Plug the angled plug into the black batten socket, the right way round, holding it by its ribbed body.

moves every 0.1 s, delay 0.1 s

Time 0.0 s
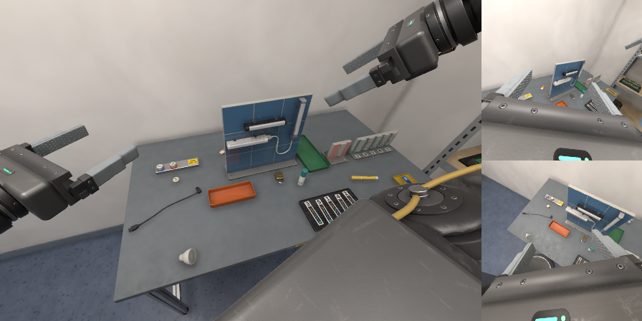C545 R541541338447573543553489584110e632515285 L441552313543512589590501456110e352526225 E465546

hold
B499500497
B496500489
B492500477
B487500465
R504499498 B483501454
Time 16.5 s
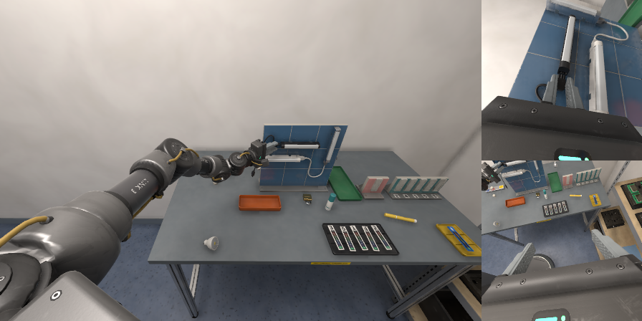C536 R612544241512573567599489494110e610519136 L535616433580499561501600500017e447579354 E526537

hold
hold
hold
hold
hold
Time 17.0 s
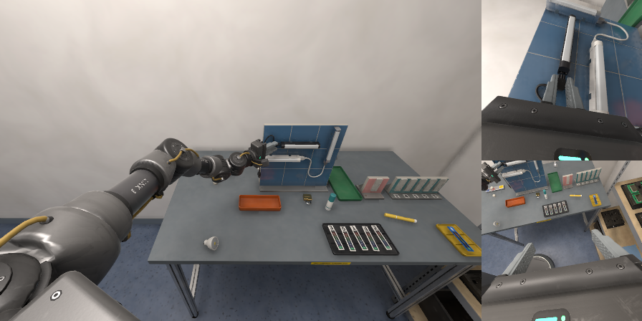C536 R612544241512573567599489494110e610519136 L535616433579499561501600500017e447579354 E526537

hold
hold
hold
hold
hold
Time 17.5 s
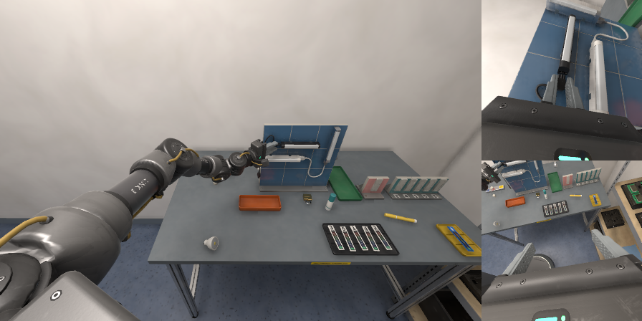C536 R612544241512573567599489494110e610519136 L535616433580499561501600500017e447579354 E526537

hold
hold
hold
hold
L500500499501500501500
L500500498
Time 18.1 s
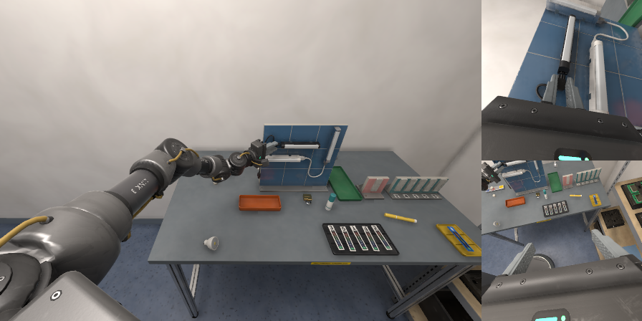C536 R612544241512573567599489494110e610519136 L535616433580499561501600500017e447579354 E526537

L500500498500501501500
L501500499
hold
hold
hold
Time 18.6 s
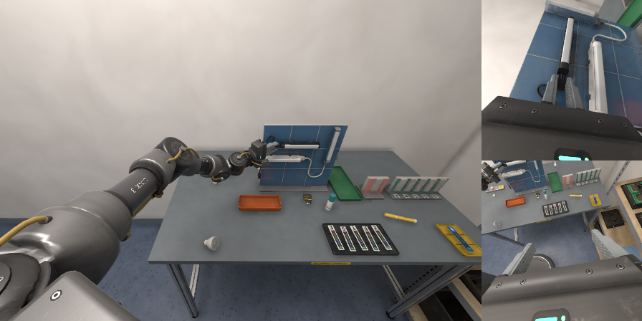C536 R612544241512573567599489494110e610519136 L535616433580500560500600501017e447578354 E526537

hold
L500500500
hold
hold
hold
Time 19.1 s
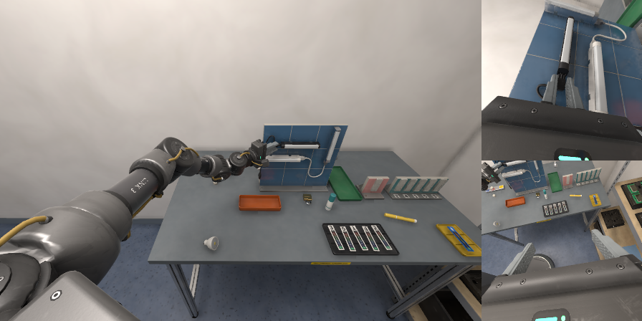C536 R612544241512573567599489494110e610519136 L536616433580500560500600501017e447578354 E526537

hold
L501500500
L502500500
L503500500
L504500500
L505499500
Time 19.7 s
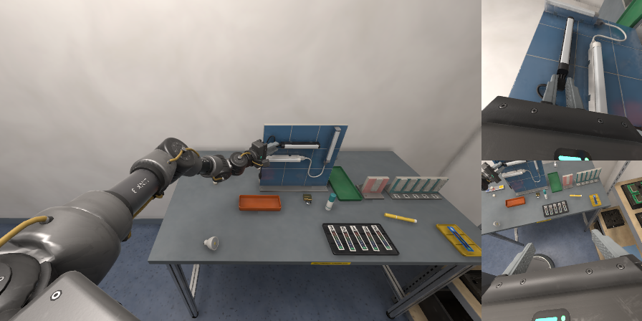C536 R612544241512573567599489494110e610519136 L536616433580500560500600501017e448579354 E526537

L506499500
L507500500
L508500501
L510500501500501500500
L511500501
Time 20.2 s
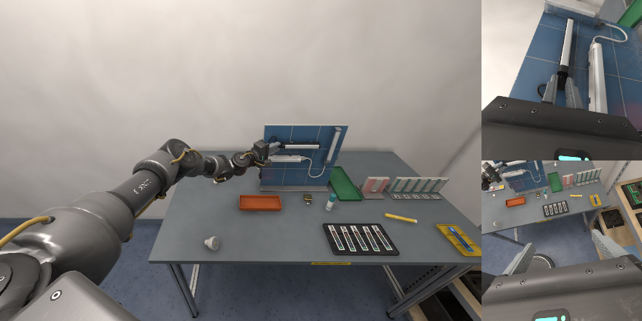C536 R612544241512573567599489494110e611519136 L539616433580500560500600501017e451580354 E526537

L513500501500502500500
R503501501 L514500501
L514500500
hold
L509500499500501500500
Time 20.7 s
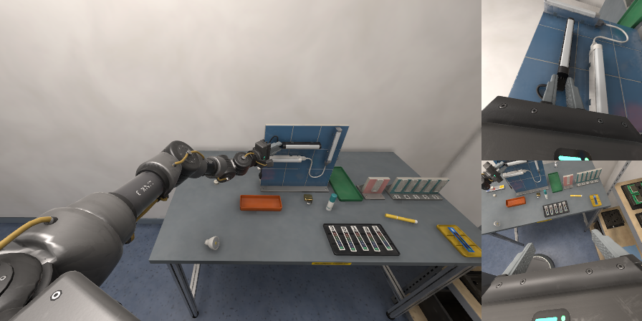C536 R612544241512573567599489494110e611519136 L540616434580500560500600501017e453581354 E526537

L504500498500500500500
L500500497
L498500497
R500500499
hold
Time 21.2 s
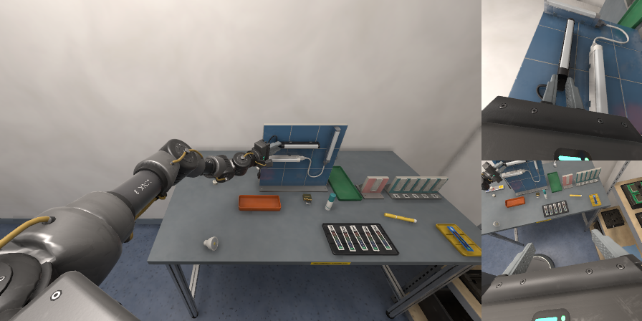C536 R612544241512573567599489494110e610519135 L538616433580499561500600501017e450579353 E526537

L498500498500500500500
R499500500
hold
R499499499
L498500498
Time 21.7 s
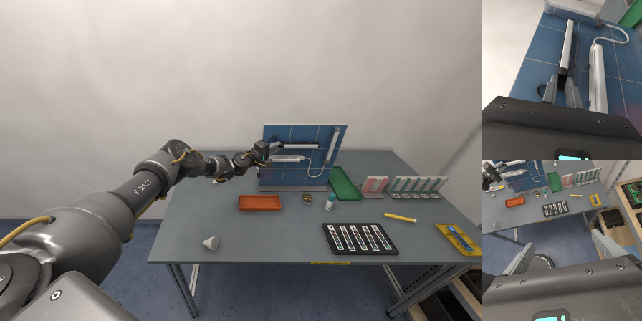C536 R612544242512573567599489494110e610519136 L538616433580499561500600501017e450580353 E526537

L500500498500501500500
L503500499
R499500498 L506500499500502500500
R500500499 L509500499
L510500499
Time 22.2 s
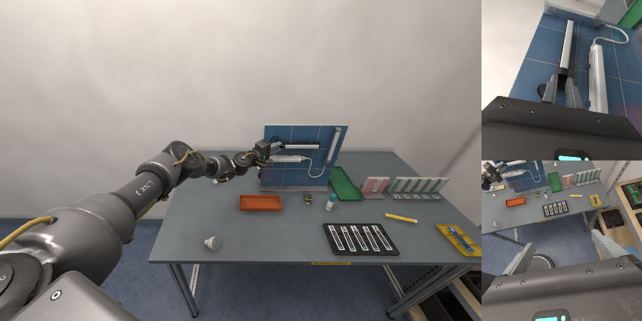C536 R612544241512573567599489494110e611519136 L540616433580499560500600501017e453581353 E526537

R503501500 L512500499500502501500
L512500499
L509500499500501500500
L504500498500500500500
L501500497
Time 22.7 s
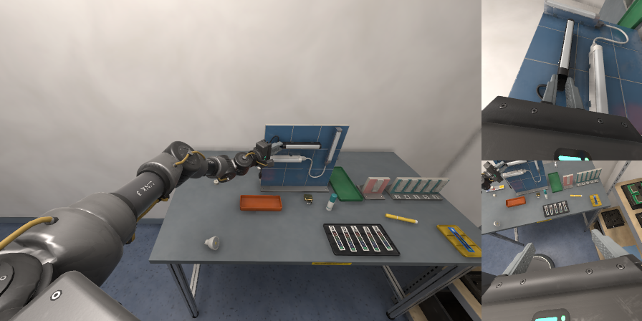C536 R612544241512573567599489494110e611519136 L540616433580499560500600501017e452580353 E526537

L499500497500499500500
L499500497
R500500499 L499500498
hold
R500500500 L498500498
hold
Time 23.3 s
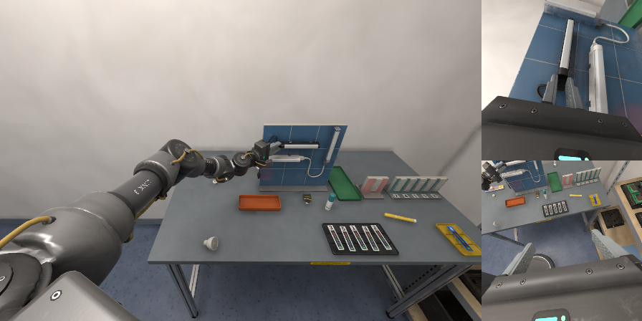C536 R612544241512573567599489494110e610519136 L539616433579499561500600501017e450580353 E526537

R499499500
L499500499
L500500500500500500510
hold
R500500499 L500500500
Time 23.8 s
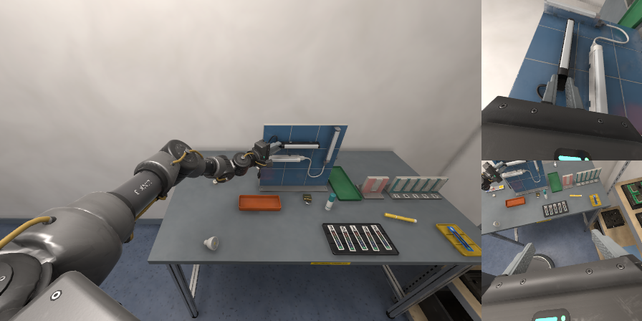C536 R612544242512573567599489494110e610519136 L539616433579499561500600501026e450580353 E526537

hold
hold
L500500500500503500500
L498499499500507500500
L497499499500509500500
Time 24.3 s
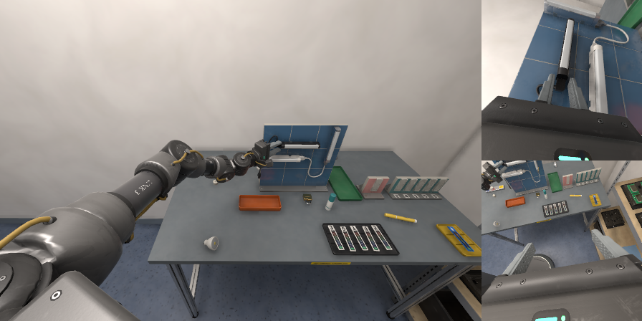C536 R612544242512573567599489494110e610519136 L539616433581499559500600501027e451581353 E526537

L497500498500509500500
L498500498500506500500
L499500499
L500500500
hold
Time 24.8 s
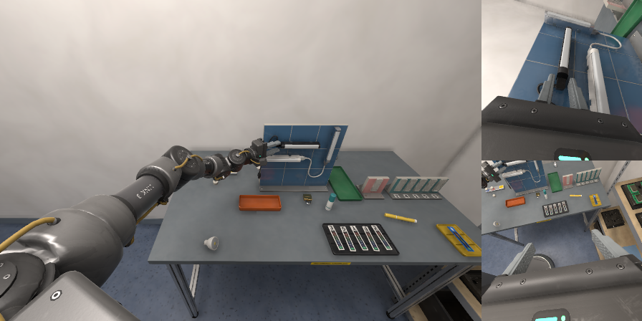C536 R612544242512573567599489494110e610519136 L538616433587500550500600501027e451584352 E526537

hold
L500500500500500500473
hold
hold
hold
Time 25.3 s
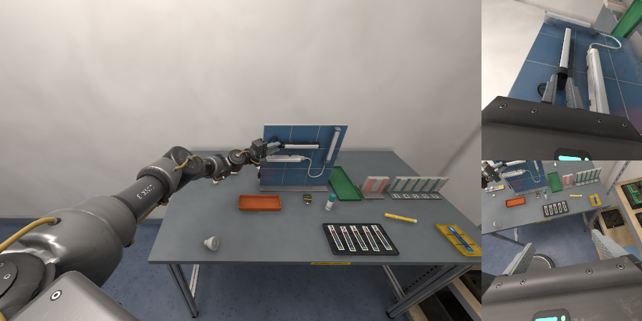C536 R612544242512573567599489494110e610519136 L538616433587500550500600501017e451584352 E526537

hold
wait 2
L502500500
L504500500500501500500
L506500501
L508500501
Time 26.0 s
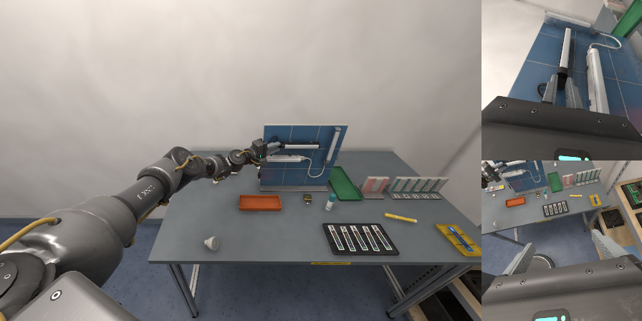C536 R612544242512573567599489494110e610519136 L539616433587500549500600501017e453585352 E526537

L509500501500501500500
L510500501
R503501500 L510500501
L508500500
L504500500
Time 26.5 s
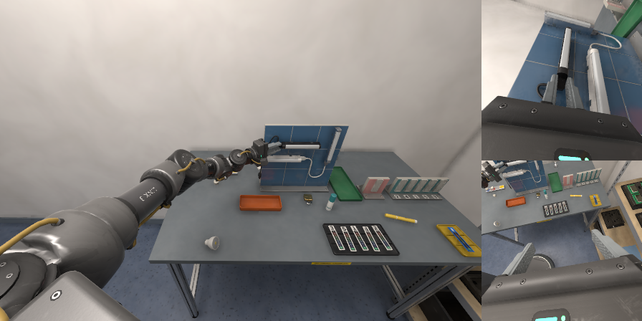C536 R612544241512573567599489494110e611519136 L540616433587499549500600501017e454586352 E526537

L502500499499500500500
hold
R501501501 L502500500
hold
hold
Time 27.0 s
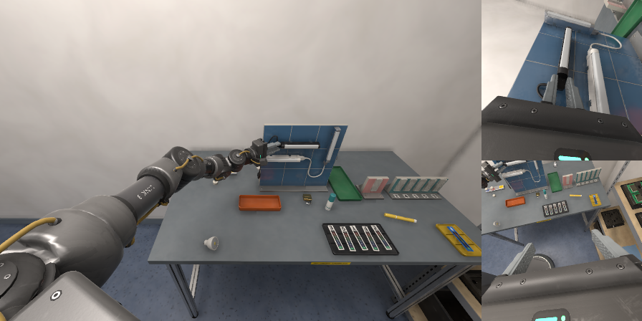C536 R612544241512573567599489494110e610519136 L538616433587500550500600500017e452585352 E526537

L501500500
L500500500
L499500500
hold
hold
hold
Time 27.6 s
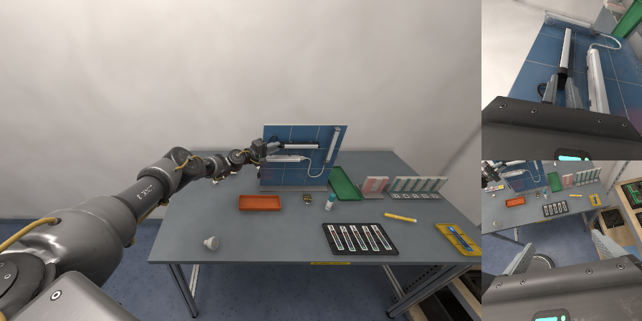C536 R612544241512573567599489494110e610519136 L538616433587500549500600500017e451585352 E526537

hold
L502500500
L504500500500501500500
L506500501
L508500501
L509500502499501500500
R503501501 L511500502
